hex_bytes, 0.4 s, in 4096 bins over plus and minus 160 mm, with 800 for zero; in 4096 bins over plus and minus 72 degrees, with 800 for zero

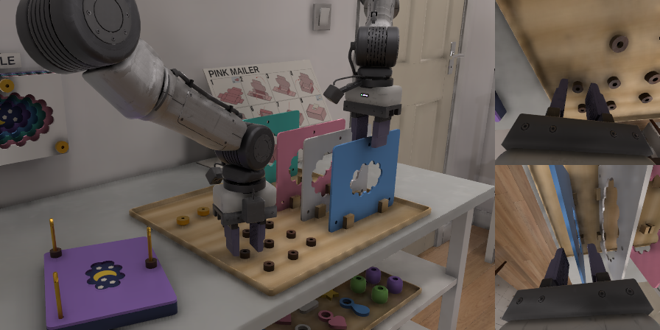R 237 229 922, 0 100 1, -68 -1 74, 34. L -4 371 754, 0 100 0, 92 0 38, 32. Base. Camera 400, 0 29 96, 100 0 0

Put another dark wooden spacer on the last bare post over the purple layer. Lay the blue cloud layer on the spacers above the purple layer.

80880884C800800800FFF7FF80384E800800800FFF800800800
